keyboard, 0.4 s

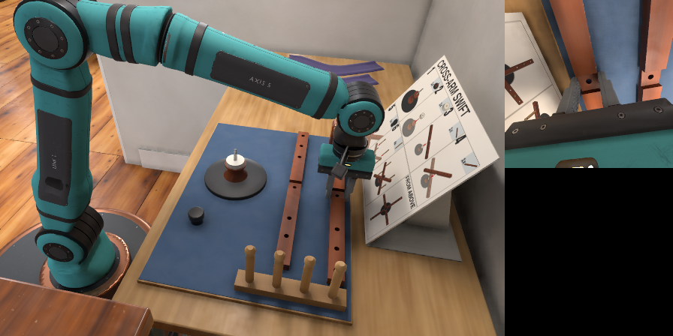R 207 569 590, 0 100 0, -98 0 19, 30. Camera 609, 1 64 77, 100 -2 0

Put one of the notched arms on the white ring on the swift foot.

> a83 r37 w29 x10
